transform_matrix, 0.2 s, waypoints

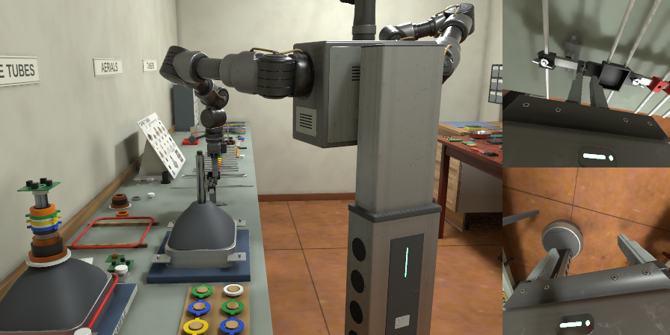R 398 -357 313, 0 0 -100, 11 -99 0, 110. L 547 291 112, 0 0 -100, 94 -34 0, 15. Base. Camera -1028 754 516, 91 -35 -23, -36 -93 -2
right matrix: 0.993 0.115 0.001 0.398 0.115 -0.993 -0.005 -0.357 0.001 0.005 -1.000 0.313; gripper: 0.110
left matrix: 0.344 0.939 0.000 0.547 0.939 -0.344 0.001 0.291 0.001 0.000 -1.000 0.112; gripper: 0.015
base: 0.000 0.000 0.000

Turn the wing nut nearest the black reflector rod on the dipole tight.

right matrix: 0.993 0.115 0.002 0.398 0.115 -0.993 -0.005 -0.357 0.001 0.005 -1.000 0.313
left matrix: 0.343 0.939 -0.001 0.545 0.939 -0.343 -0.002 0.301 -0.002 0.000 -1.000 0.113; gripper: 0.026
